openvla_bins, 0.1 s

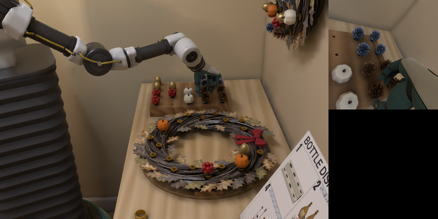R 158 -72 1522, 6 88 48, 73 -36 58, 39, tips 15 20 124, 24 73 125, 7 74 126, -10 40 66, -22 39 60. Base. Camera 721, -6 -88 -47

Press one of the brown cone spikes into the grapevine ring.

129 131 130 128 128 128 102 128 128 128 128 128 128 128 128 128 128 128 128 128 128 128 128 128 128
